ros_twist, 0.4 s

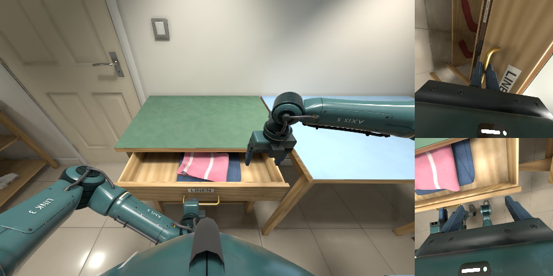R 424 -185 215, 7 1 -100, 1 -100 -1, 90. L 369 52 22, 77 1 -64, 64 1 77, 10. Base. Head 0 41. Camera 112 0 593, 75 0 -66, 0 -100 0

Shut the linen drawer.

right_twist: {linear: {x: 0.000, y: 0.000, z: 0.000}, angular: {x: 0.00, y: 0.00, z: 0.00}}
right_gripper: {position: 0.090}
left_twist: {linear: {x: 0.085, y: 0.001, z: 0.000}, angular: {x: 0.00, y: 0.00, z: 0.00}}
left_gripper: {position: 0.000}
cmd_vel: {linear: {x: 0.000, y: 0.000}, angular: {z: 0.000}}
head: {pan: 0.00, tilt: 0.00}
